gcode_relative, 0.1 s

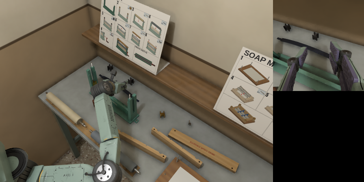R 814 232 996, 63 48 -61, 60 -80 0, 50. Base. Camera 440 -553 1911, 34 57 -75, 84 -54 -2

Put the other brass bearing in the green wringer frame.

G91 G1 X10.4 Y-13.7 Z2.9 A0.2 B0.2 C1.6 S49.8
